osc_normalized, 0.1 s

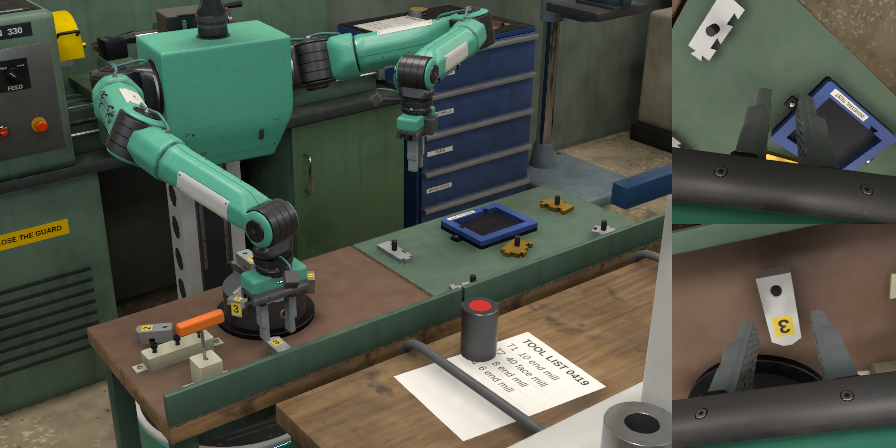R 811 -183 61, 0 0 -100, 10 -99 0, 41. L 501 293 183, -1 0 -100, -59 81 0, 20. Camera 2175 -732 937, -82 40 -42, 45 89 -3

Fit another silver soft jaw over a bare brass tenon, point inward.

[0.001, 0.005, -0.020, 0.000, 0.000, 0.000, 0.25, 0.000, 0.000, 0.000, 0.000, 0.000, 0.000, 0.64]
